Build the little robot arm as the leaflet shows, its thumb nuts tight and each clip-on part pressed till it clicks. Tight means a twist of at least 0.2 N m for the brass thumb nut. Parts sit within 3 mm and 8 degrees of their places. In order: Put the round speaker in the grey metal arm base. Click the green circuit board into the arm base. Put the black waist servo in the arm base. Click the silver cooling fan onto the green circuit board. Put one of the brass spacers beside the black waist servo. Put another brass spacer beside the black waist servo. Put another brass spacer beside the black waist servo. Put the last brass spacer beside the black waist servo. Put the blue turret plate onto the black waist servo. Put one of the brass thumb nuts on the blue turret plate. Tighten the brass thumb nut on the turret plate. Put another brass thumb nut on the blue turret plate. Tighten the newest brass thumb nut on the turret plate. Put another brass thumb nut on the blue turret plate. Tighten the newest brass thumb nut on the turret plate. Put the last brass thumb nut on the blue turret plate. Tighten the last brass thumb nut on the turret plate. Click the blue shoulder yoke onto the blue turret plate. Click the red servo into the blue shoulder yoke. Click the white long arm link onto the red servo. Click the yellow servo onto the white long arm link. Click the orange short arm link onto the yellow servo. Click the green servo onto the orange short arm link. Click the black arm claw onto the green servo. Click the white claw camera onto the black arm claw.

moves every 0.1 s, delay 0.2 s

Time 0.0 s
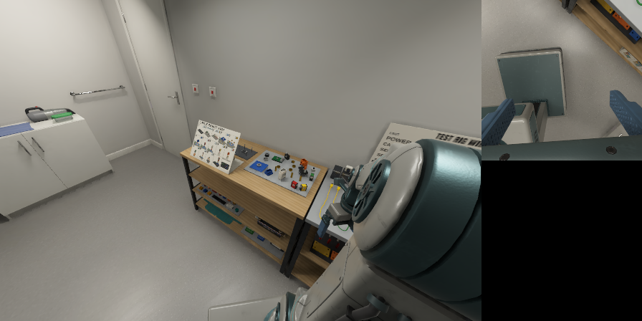C535 R581627330500600501599500513110e536523268

hold
R500498500
R500493500e500493500
R500485500e500484500
R500478500e500478500
R500473500e499477498
R500473500e499477497
R500475500e500477499
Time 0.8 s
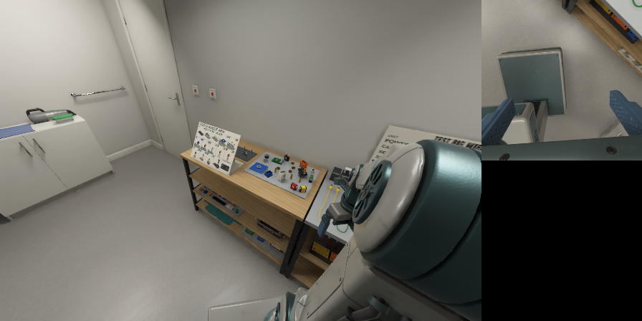C535 R581626330500600501599500513110e536523268

R500477500e500477500
R500476500e500477500
R500478500e500477501
R500478500e500477501
R500478500e500477501
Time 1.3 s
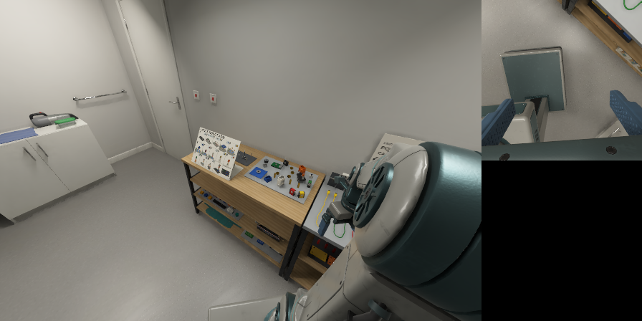C535 R581625330500600501599500513110e536523267

R500478500e500477500
R500482500e501478502
R500488500e502482504
Re501491503
hold
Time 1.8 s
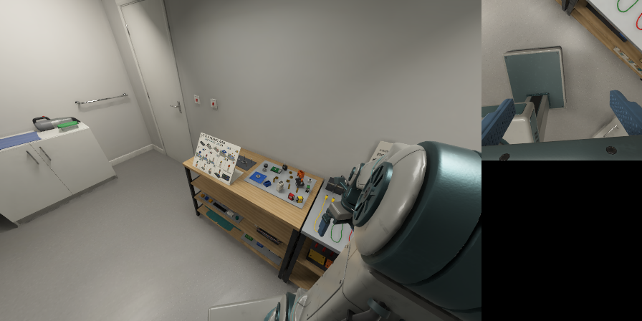C535 R581626330500600501599500513110e536523267

hold
hold
hold
hold
R500500500 B500500506
B500500519
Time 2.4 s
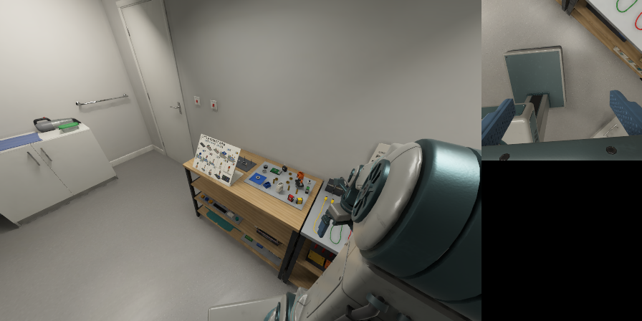C535 R581627330500600501599500513110e536523268

B500500538
R499500501 B500500554
B500500566
B500500573
B500500576
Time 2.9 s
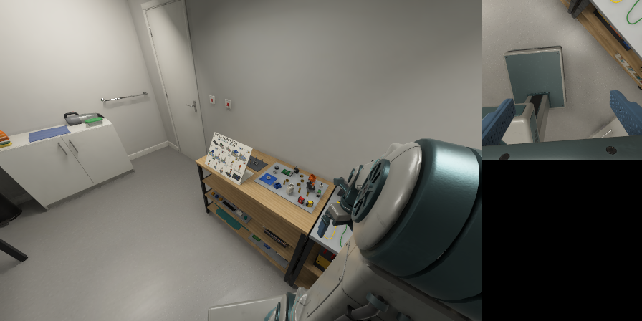C535 R581627330500600501599500513110e537523268

B500500574
B500500568
B500500559
B500500545
B500500529
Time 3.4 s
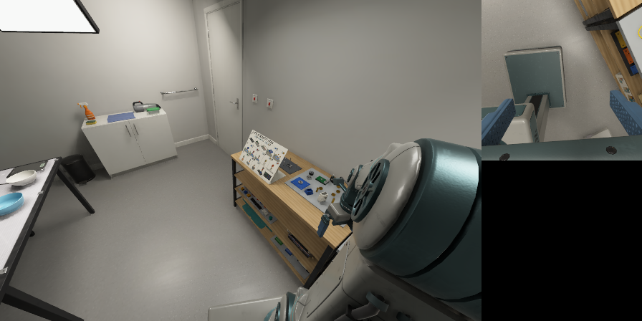C535 R581627330500600501599500513110e537523268

B501500512
R501500499 B508500509
B519500518
R500500502 B533501535
B545502549
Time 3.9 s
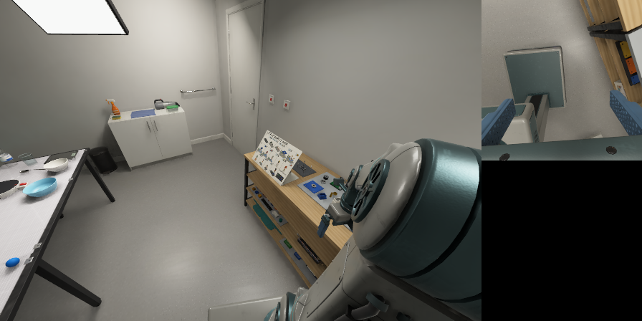C535 R581627330500600501599500513110e536523268

R499500502 B556503560
B563504566
R499500501 B567504571
B568505571
B566504569
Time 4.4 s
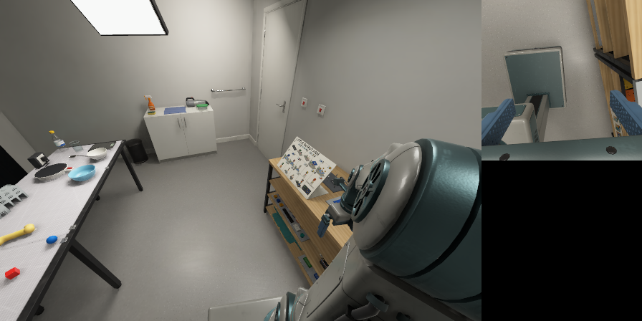C535 R581627330500600501599500513110e537523265

B561504565
B554503555
B544502546
B532501532
B518501519
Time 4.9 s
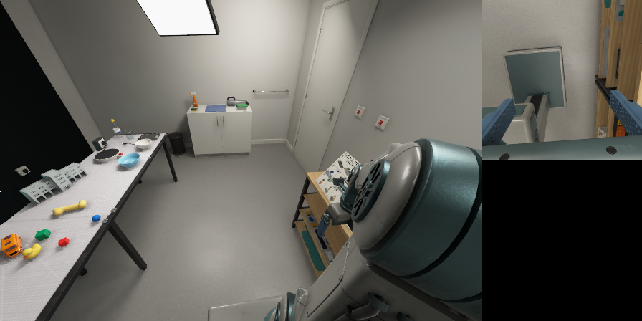C535 R581627330500600501599500513110e537523265

B507501505
R501500498 B503501492
B506501482
B510500472
R500500501 B515500463
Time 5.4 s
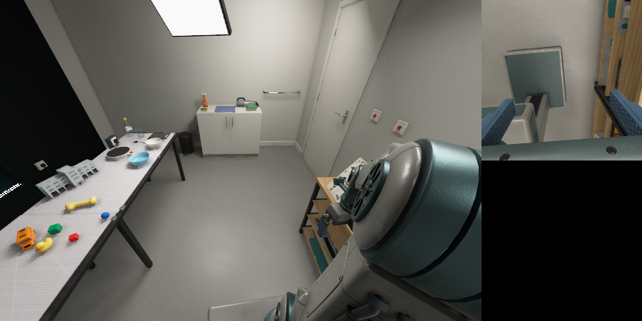C535 R581627330500600501599500513110e536523268

B518500454
B522500446
B525499436
R501500500 B528499428
B530498421
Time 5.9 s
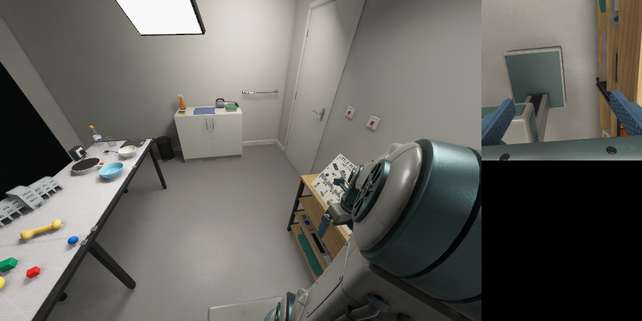C535 R581627330500600501599500513110e536523267

B532498417
B534497412
B535497410
B535497407
B536496408
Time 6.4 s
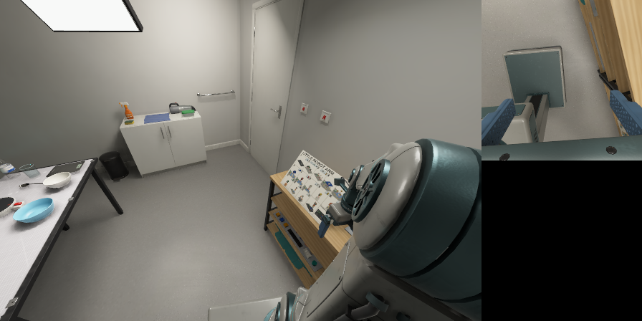C535 R581627330500600501599500513110e536523266

B536496408
R501500500 B536496411
B534497415
B533497419
R500500500 B531497424
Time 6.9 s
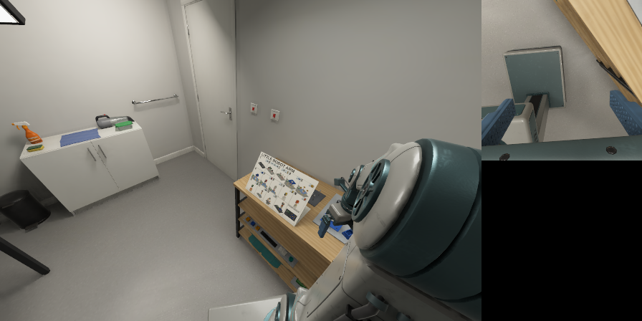C535 R581627330500600501599500513110e536523266

B529497430
B526497438
B523498446
B519498455
R499500500 B516498463
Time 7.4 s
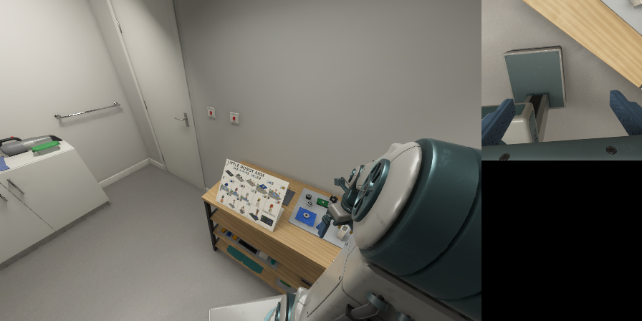C535 R581627330500600501599500513110e536523267

B512499471
B508499480
B504499490
hold
hold
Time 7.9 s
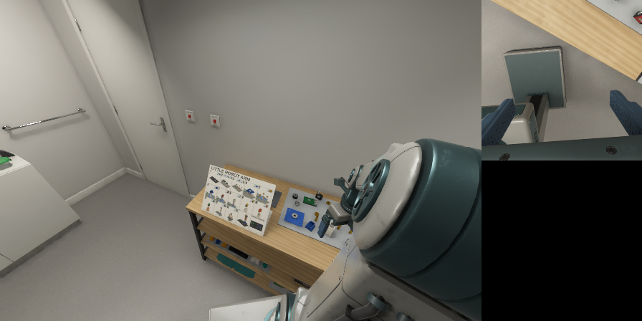C535 R581627330500600501599500513110e536523268

B500500500
B502500496
B507500485
B514500469
B521499454
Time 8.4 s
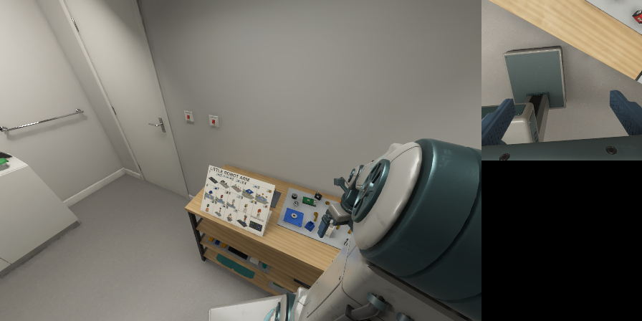C535 R581627330500600501599500513110e536523268

R501500501 B526499443
R501500500 B530498435
B534498429
B536498425
B535498425
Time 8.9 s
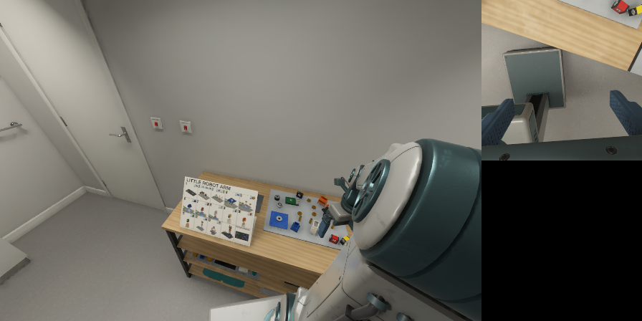C535 R581627330500600501599500513110e536523267

B533498426
B530498432
B526498443
B520499456
B514499471
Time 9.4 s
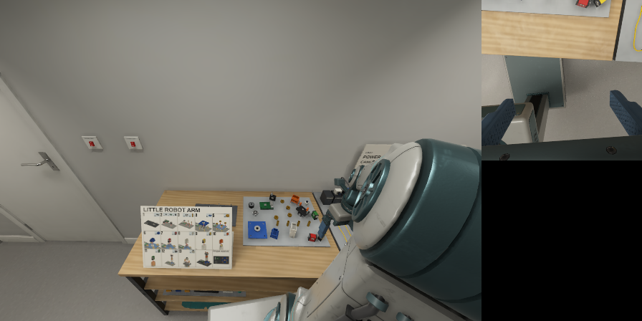C535 R581627330500600501599500513110e536523267

B506500486
R499500500
hold
hold
hold
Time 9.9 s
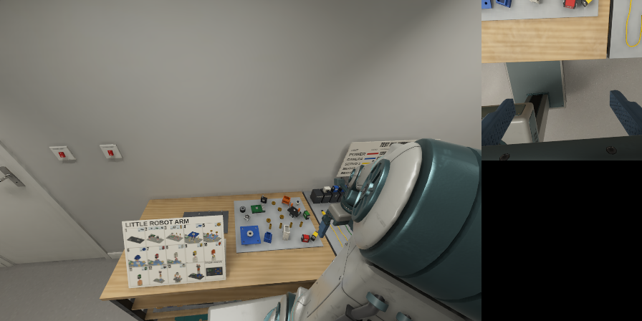C535 R581627330500600501599500513110e536523268

hold
hold
R496503504500499500500 B500500500
R491506510500499500460
R483512519500497500460
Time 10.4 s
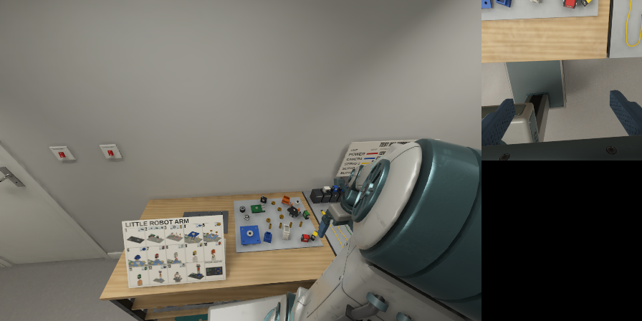C535 R581627330500600501599500513110e536523268

R477517527500496500460
R471522534500495500478
R467524539500494500500
R464526541500494500500
R463526542500494500500
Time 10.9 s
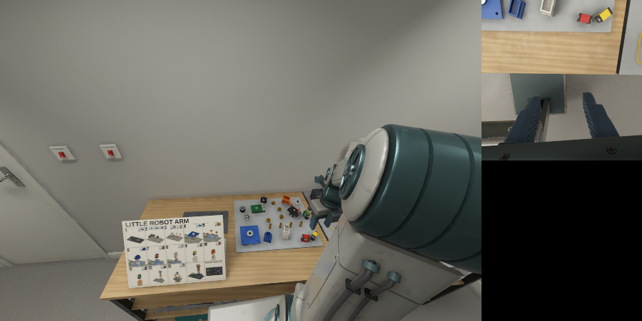C535 R570635342500600501598500519048e538524277

R464526542501494500500
R464526542501494500500
R464526541501494500500
R463526542500494500500
R464526542501494501500
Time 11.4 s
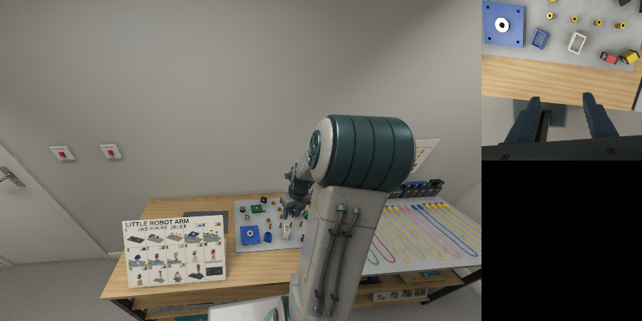C535 R551648363500600500596499529048e538528298

R464526542501494501500
R465526541501494500500
R464526542500494500500
R464526542500494500500
R464526542501494500500
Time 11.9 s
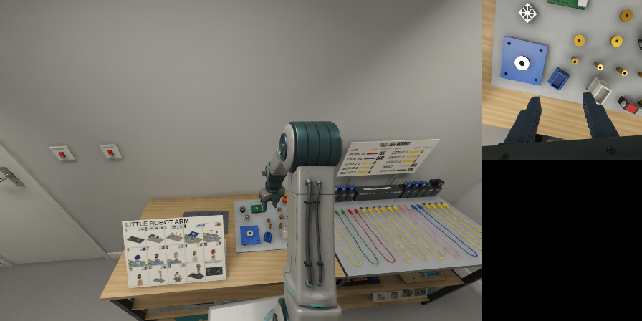C535 R532662384500600500592500539048e533539320

R464526541501494500500
R464526541501494500500
R465526542501494500500
R466527541501494500500
R471531534500495500500
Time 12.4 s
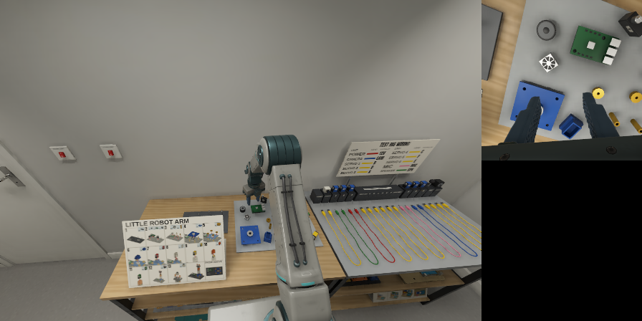C535 R513675404500600500587500549048e524555339

R477535526500496500500
R487534515
R494529507501499501500
R499521502
R501513501
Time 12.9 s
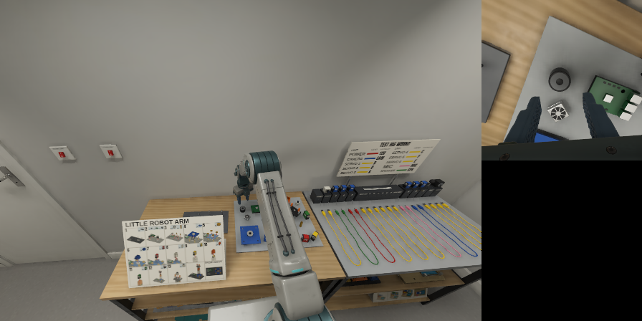C535 R501691417500600500584500554048e517575351

R501506500
hold
hold
R499509500
R499519499
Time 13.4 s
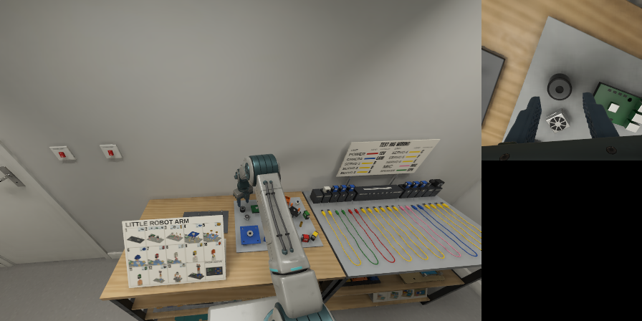C535 R501696418499600500584500555048e517579354

R498527498
R499526498
R499520499
R500512500
R500506500
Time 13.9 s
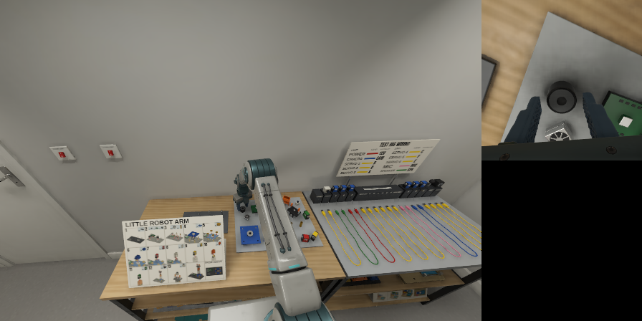C535 R501706417499600500584500555048e516585356

hold
hold
R500499500500500500460
R500499500500500500460
R500500500500500500465
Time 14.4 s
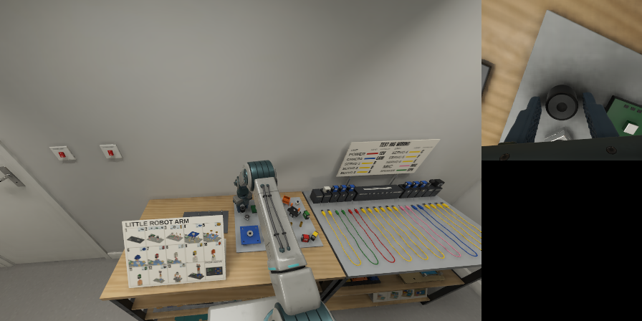C535 R501709417499600501584500555047e516587357

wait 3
R500490500
R499480500
R495467498500499500500
R489461494500498500500
R476460491500495500500
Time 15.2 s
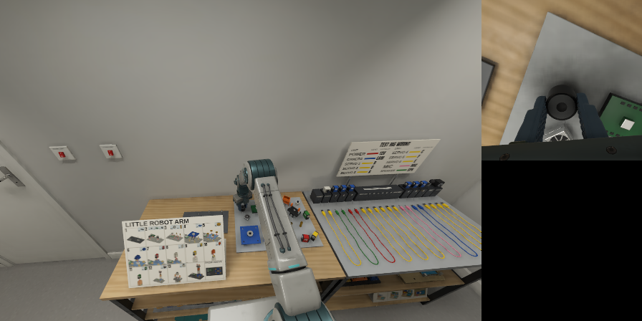C535 R500705417499600501584500555034e516585356

R465466486500493500500
R454478482500492499500
R450489480500491499500
R447497479499491500500
R448499479499491501500
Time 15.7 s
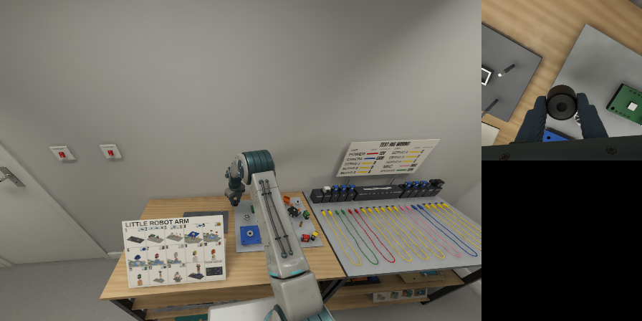C535 R487688412499600501579500562034e510572348

R447500479500491501500
R447500479500490500500
R447500479500490500500
R447500479500490500500
R447500479500491500500
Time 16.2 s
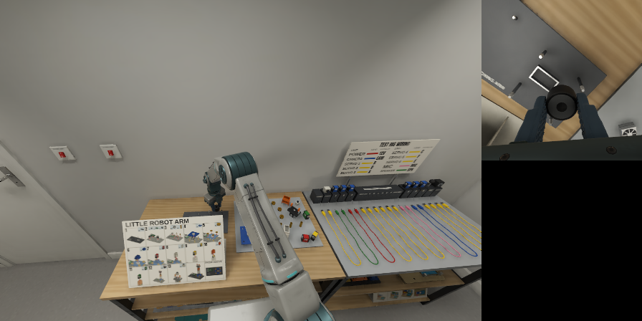C535 R460687401499600500567500574034e496572343

R447501479500491500500
R448505480501491501500
R451510481501491501500
R461519484500493500500
R472528489500495500500
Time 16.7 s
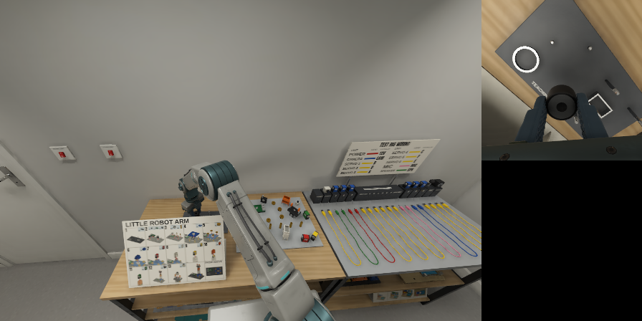C535 R434688390499600500554500584034e483577338

R485530494500497500500
R493526497
R498518499
R500512500
hold
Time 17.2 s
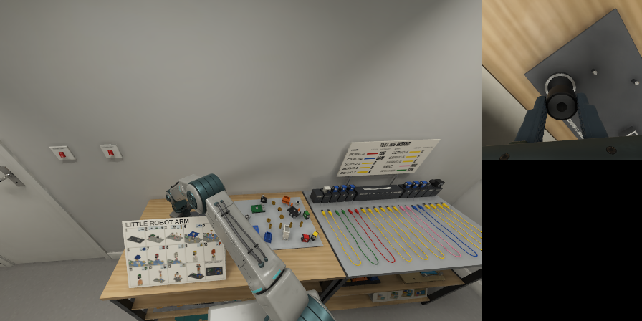C535 R421700384499600500547500588034e474589337

R501502500
hold
hold
R500504500
R499508499
